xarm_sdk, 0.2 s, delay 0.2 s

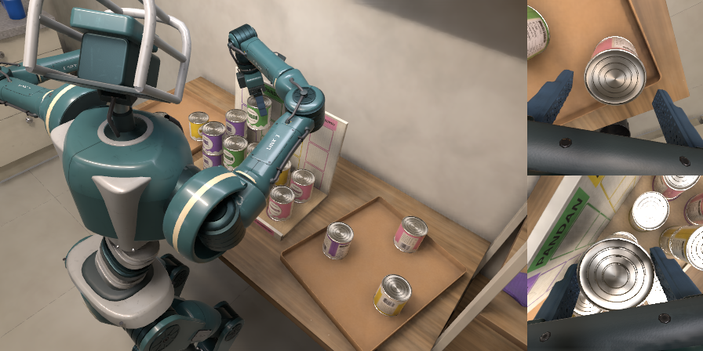R 492 50 272, 22 -19 -96, -65 -76 0, 73. L 274 519 118, 0 0 -100, -78 63 1, 87. Base. Camera -258 -561 914, 57 44 -70, 66 -75 7
right.set_servo_cartesian([491.8, 50.5, 272.4, 179.8, -16.6, -40.1])
right.set_gripper_position(566)
left.set_servo_cartesian([273.8, 519.1, 117.9, 179.7, 0.0, -128.8])
left.set_gripper_position(672)
base.move(0.0, 0.0, 0.0)

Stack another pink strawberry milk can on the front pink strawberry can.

right.set_servo_cartesian([491.4, 49.0, 194.1, 179.7, -17.0, -40.1])
right.set_gripper_position(491)
left.set_servo_cartesian([274.6, 520.6, 81.6, 179.7, 0.0, -128.8])
base.move(-0.2, -0.2, 0.0)
